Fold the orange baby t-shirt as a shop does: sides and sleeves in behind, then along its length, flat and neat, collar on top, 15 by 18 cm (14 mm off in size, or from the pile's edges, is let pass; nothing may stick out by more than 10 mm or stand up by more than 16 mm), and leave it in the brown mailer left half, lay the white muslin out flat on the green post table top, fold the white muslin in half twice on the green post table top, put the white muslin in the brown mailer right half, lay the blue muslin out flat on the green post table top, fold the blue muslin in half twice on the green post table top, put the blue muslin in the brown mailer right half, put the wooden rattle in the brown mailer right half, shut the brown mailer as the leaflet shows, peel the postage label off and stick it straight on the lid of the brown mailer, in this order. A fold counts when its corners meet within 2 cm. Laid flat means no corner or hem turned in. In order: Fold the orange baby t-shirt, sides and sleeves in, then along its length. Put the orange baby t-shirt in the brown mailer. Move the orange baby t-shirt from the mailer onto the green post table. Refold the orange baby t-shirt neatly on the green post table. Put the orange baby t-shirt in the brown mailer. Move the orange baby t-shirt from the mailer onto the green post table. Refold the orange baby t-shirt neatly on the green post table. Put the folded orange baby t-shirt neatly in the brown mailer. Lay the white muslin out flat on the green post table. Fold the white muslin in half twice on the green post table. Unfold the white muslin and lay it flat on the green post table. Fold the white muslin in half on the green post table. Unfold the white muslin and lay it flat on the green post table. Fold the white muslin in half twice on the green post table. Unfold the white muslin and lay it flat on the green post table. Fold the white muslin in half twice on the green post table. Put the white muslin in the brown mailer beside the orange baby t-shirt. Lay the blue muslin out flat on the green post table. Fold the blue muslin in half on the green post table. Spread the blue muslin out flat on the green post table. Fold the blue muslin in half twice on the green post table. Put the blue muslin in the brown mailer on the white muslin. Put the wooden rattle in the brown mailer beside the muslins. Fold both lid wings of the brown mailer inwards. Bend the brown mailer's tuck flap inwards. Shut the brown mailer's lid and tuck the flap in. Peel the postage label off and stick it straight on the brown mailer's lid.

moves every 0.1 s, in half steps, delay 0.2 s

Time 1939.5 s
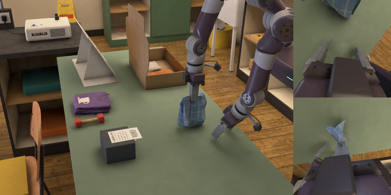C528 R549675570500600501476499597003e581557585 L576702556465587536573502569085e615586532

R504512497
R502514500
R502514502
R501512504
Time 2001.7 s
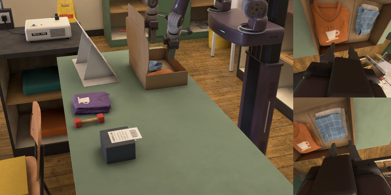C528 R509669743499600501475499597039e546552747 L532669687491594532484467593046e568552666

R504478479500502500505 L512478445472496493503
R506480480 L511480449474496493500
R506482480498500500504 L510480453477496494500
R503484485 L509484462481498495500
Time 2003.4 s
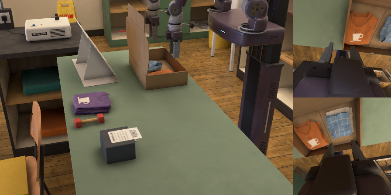C528 R511662733499600500476500597055e551548740 L536662665499600499478501598056e572545663

B501541500
B501548499
B502553499
B502558500
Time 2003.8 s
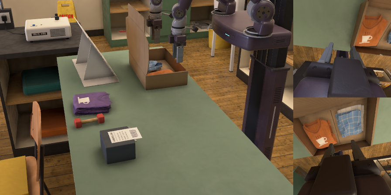C528 R515662715499600500476500597055e555548723 L540662647499600499478501598056e576545645

B502563500
B502566500
B502567500
B502568499
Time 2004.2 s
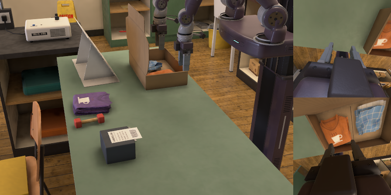C528 R520662688499600500476500597055e560548696 L545662620499600499478501598056e581545618

B502568499
B502567500
B502564500
B502560500
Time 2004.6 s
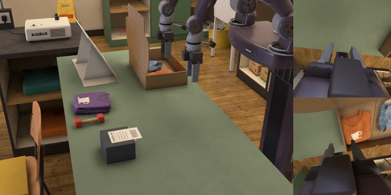C528 R526662659499600500477499597055e566548667 L551662590499600499478501598056e588545589

B502556500
B502551499
B502544499
B501536500
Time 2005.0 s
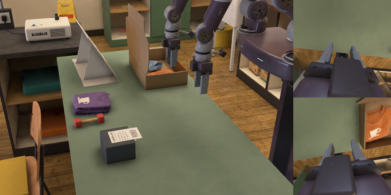C528 R532662634499600501477499597055e571548642 L556662565499600499478500598056e592545564

B501529500
B501521500
B500512500
B501504500
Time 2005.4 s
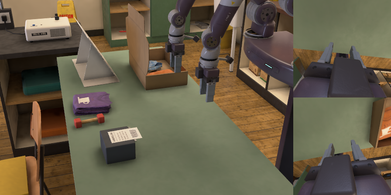C528 R534662620499600501477499597055e574548629 L559662552499600499478500598056e595545551

B507500500
B518500500
B529500500
B538500500
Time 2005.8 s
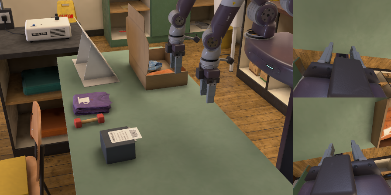C528 R532661620499600500477500597055e570548627 L557661551498600499478501598056e592545549

B546500500
B552500500
B556500500
R502498502 B557501500
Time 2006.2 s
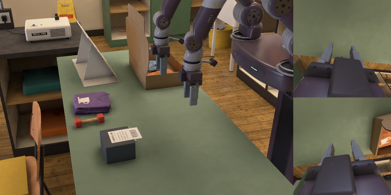C528 R512662614499600500477499597055e551548622 L536662546499600499478500598056e573545545

B557501500
B555500500
B550500500
B542500500
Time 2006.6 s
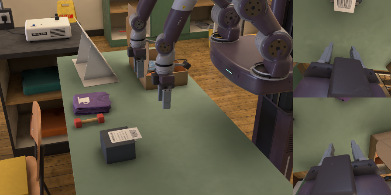C528 R487662608499600500477499597055e527548616 L512662540499600499478500598056e548545539

B534500500
B524500500
B513501500
hold
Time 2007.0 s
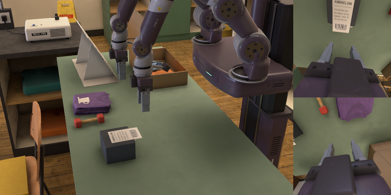C528 R472662605500600500477499597055e512547613 L496662536499600499478501598056e533545535

hold
hold
hold
hold
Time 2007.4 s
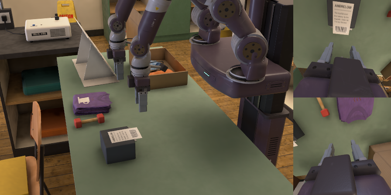C528 R472662605499600500477499597055e511547612 L497661536499600499478500598056e532545535

hold
hold
hold
hold
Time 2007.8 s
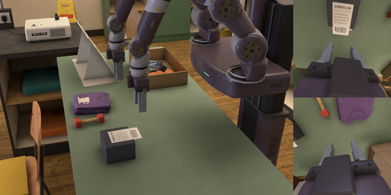C528 R471662604500600500477499597055e511548612 L496662536499600499478501598056e532545535

hold
R492504491500498500500
R483510483500496500497
R473516475500496500500
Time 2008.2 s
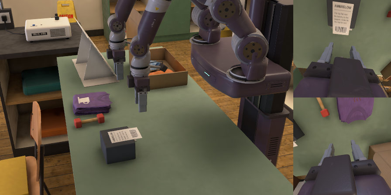C528 R470662604499600500476499597055e510548612 L496662536499600499478501598056e532545535

R465520468500496502500
R460522463500494502500
R458524459498492500500
R455526458498492500500
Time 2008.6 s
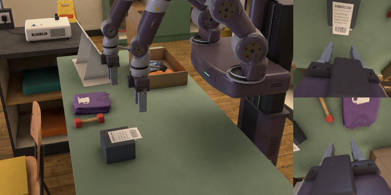C528 R463667597500600501472499596052e505555607 L496662536499600499478501598056e532545535

R456528460500492502500
R458532463500492502497
R461534465498494502500
R463540468498494502500
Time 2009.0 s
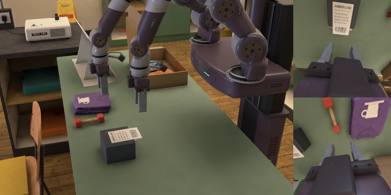C528 R453674588500600501466499594050e499566602 L496662536499600499478501598056e532545535

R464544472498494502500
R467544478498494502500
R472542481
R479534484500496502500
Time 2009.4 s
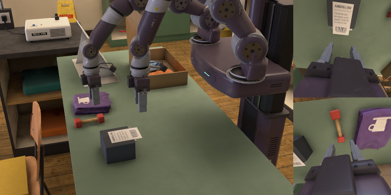C528 R444683582500600501462499593049e494580599 L496662536499600499478501598056e532545535

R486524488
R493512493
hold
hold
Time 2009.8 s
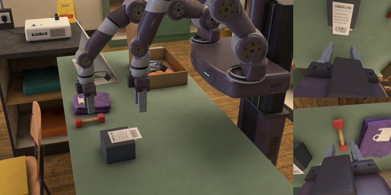C528 R441689579500600501461499592049e492589597 L496662536499600499478501598056e532545535

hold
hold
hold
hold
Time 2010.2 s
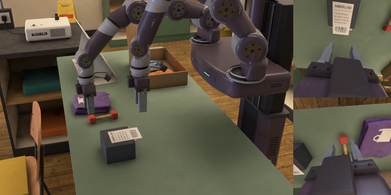C528 R441689579499600501461499592049e492588597 L496662536499600499478501598056e532545535

hold
R509498504500500500497
R518500511
R525504516
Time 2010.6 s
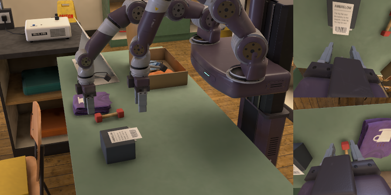C528 R441689579499600501461499592046e492588597 L496662536499600499478501598056e532545535

R530504517500502500500
R532508518
R534512518500502500497
R533516514
